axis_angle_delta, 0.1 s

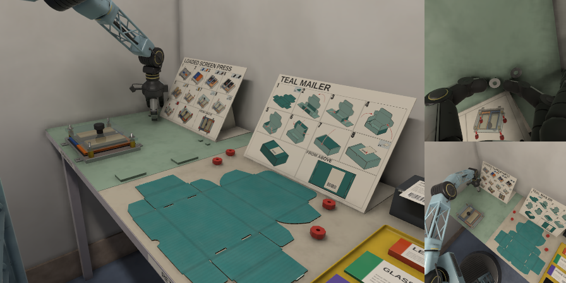R 808 -530 8, 9 -1 -100, 98 -16 9, 28, tips 0 -27 158, 30 124 157, 0 24 160, -30 125 157. Base. Camera -603 -370 435, 89 -28 -37, -29 -96 1

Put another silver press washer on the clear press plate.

position: 0.0 0.0 -0.1; rotation: -0.48 -0.87 -0.07 0.1; gripper: 2.8; thumb: 0.0 0.0 0.0; index: 0.0 -0.1 0.1; middle: 0.0 0.0 0.0; ring: 0.0 -0.1 0.1
base: 0.0 0.0 0.0
